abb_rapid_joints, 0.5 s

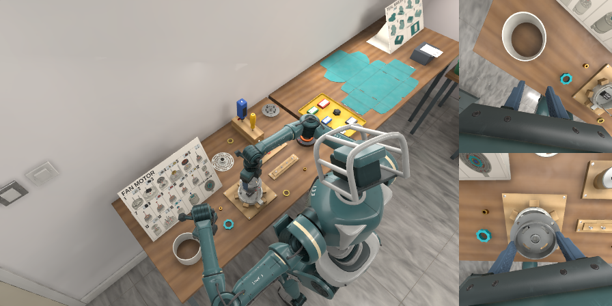R joints 88 -2 -86 83 -92 94 71, 405 98 914, 0 1 -100, 25 -97 -1, 78. L joints 121 93 -109 122 -85 102 -128, 320 414 961, 0 0 -100, 39 -92 0, 43. Torso joints 337. Base. Camera -100 600 2147, 46 -35 -82, -66 -75 -4
T_ROB_R: MoveAbsJ [87.8,-1.8,-85.7,83.3,-92.5,93.8,70.7], vmax, fine, tool0;
T_ROB_R: g_MoveTo 78.1;
T_ROB_L: MoveAbsJ [121.4,93.3,-109.0,121.7,-84.9,101.5,-128.0], vmax, fine, tool0;
T_ROB_L: g_MoveTo 42.7;
Set_torso [337.3];
Set_base [0.0,0.0,0.0];

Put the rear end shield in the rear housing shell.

T_ROB_R: MoveAbsJ [87.4,-2.4,-86.1,83.4,-92.8,93.4,71.9], vmax, fine, tool0;
T_ROB_R: g_MoveTo 68.5;
Set_base [0.1,-0.1,0.0];
